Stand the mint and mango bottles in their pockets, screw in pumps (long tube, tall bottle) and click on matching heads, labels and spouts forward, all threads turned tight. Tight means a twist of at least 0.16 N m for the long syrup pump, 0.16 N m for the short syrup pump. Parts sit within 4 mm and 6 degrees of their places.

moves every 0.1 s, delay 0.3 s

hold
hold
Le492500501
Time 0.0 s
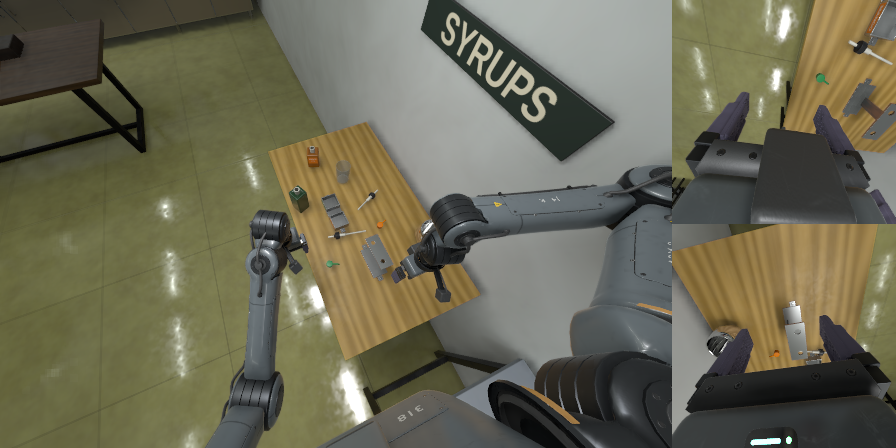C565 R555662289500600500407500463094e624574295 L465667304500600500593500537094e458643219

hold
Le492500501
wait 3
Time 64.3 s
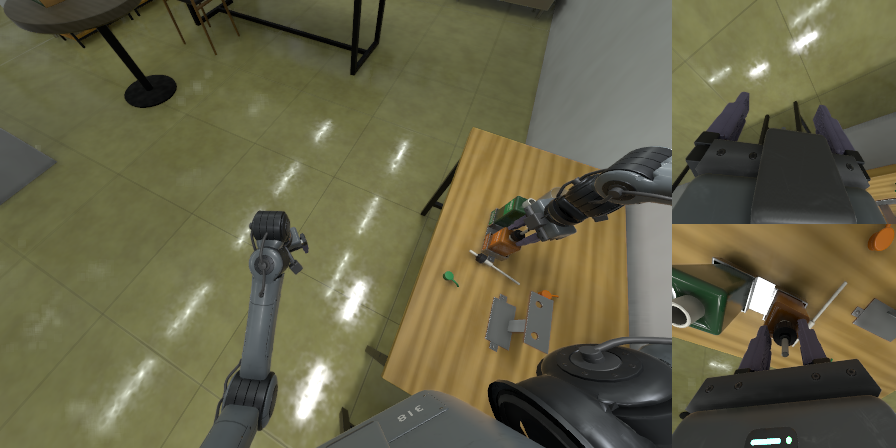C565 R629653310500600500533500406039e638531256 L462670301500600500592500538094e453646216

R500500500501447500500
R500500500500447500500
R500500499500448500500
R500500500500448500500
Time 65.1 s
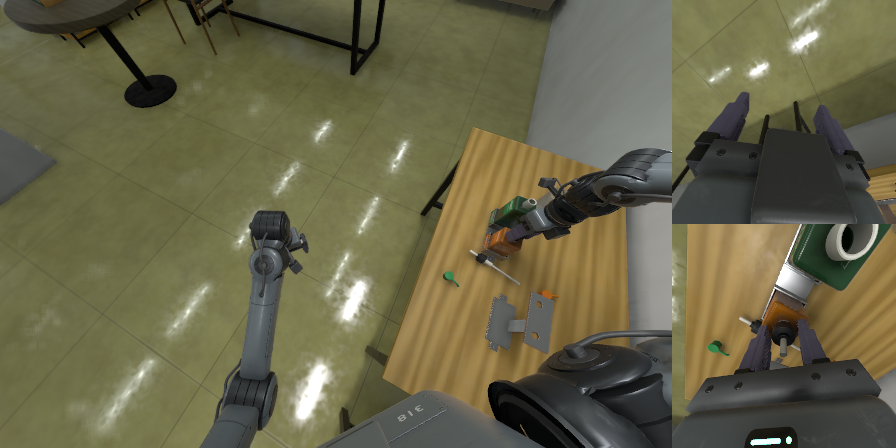C565 R629652310500600500597500526039e631524262 L462670301500600500592500538094e453646216

R500500500500447500500
R500500500500447501484
R500500500500448500500
R500500500500451500500
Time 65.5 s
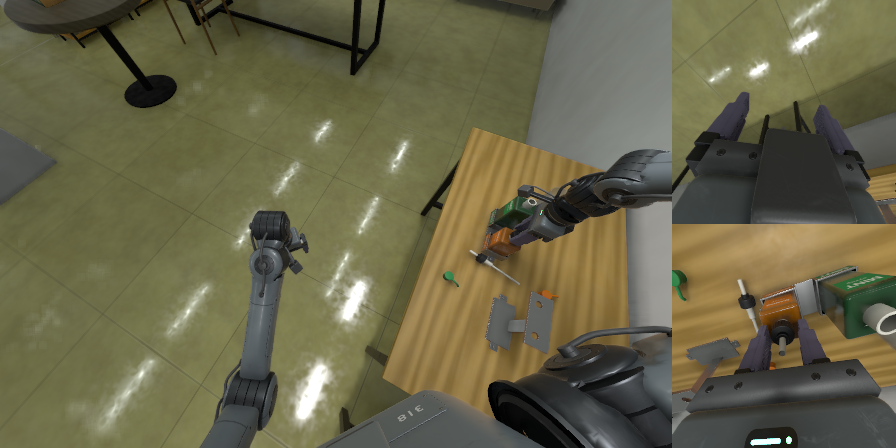C565 R629653310501600500539500592039e624519268 L462670301500600500592500538094e453646216

R500500500500469500500
hold
hold
hold
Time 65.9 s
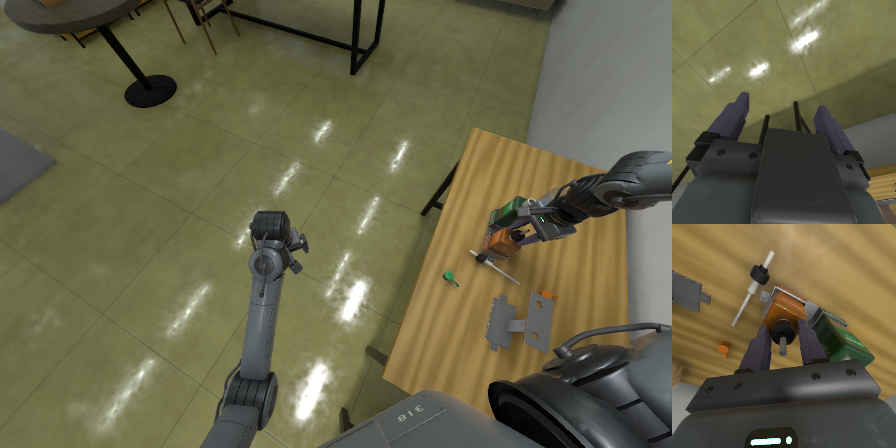C565 R629653310500600500475500597031e619516272 L462670301500600500592500538094e453646216

hold
R500500500499500500493
R500500500499500500504
R500500500500500500500
hold
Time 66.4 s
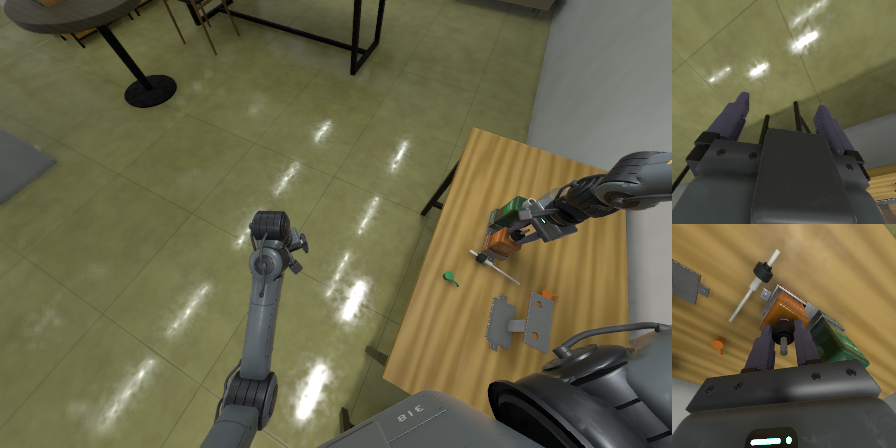C565 R630653310500600500474500596029e619516272 L462670301500600500592500538094e453646216

R499500500500504500500
R500500500500523500500
R500500500500542500500
R500500500500551500500
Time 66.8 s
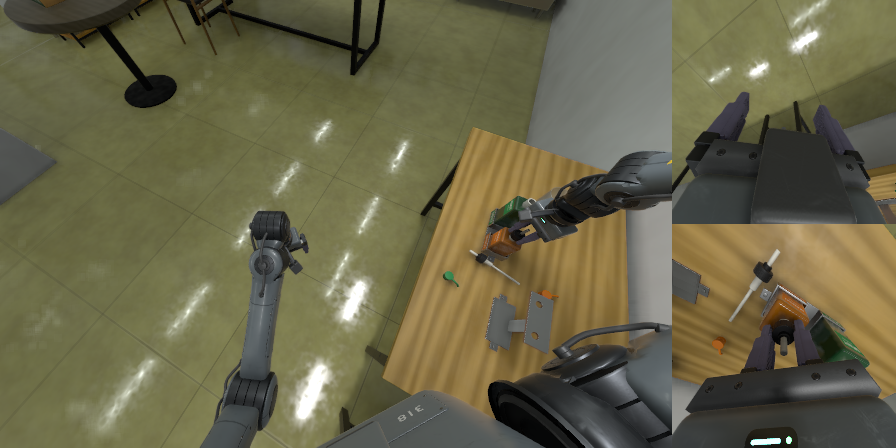C565 R629653310500600500474500597029e619516272 L462670301500600500592500538094e453646216

R500500500500553500500e512507490
R500500501500554501500
R500500501500554501500
R500500501500554500500
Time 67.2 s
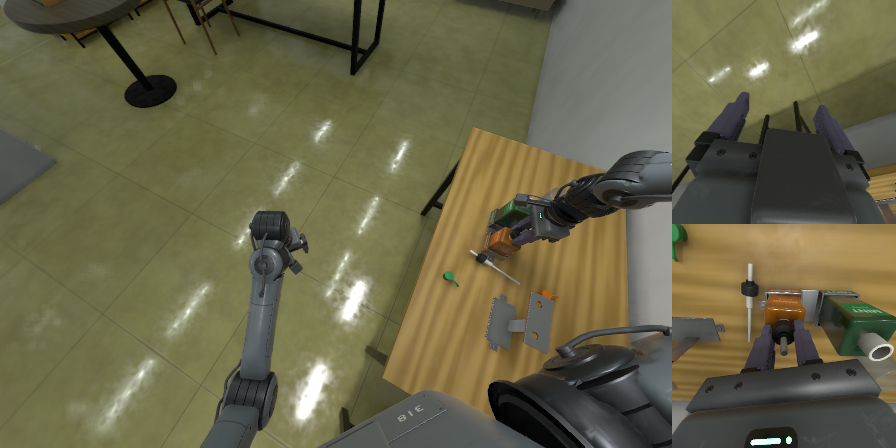C565 R629653310501600500545500589029e625519268 L462670300500600500592500538094e453646216

R500500501500554500500
R500500501500554500500
R501500501500554500500
R501500501500555500500
